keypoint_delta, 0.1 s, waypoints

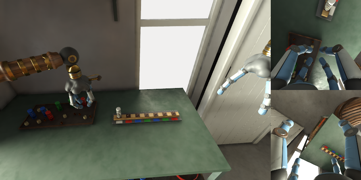R 497 366 457, 0 100 0, -99 0 10, 195, tips 0 -110 179, 109 0 179, 0 109 179, -109 0 179. L -295 517 557, 0 100 0, 91 0 -41, 40, tips 0 30 179, 30 0 179, 0 -30 179, -30 0 179. Base. Camera 680, 0 61 79, 100 0 0

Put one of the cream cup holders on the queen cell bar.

R500500500500500501500500501 L455509505504501498496501502t500500500i500500500m500500500r500500500 B499500500
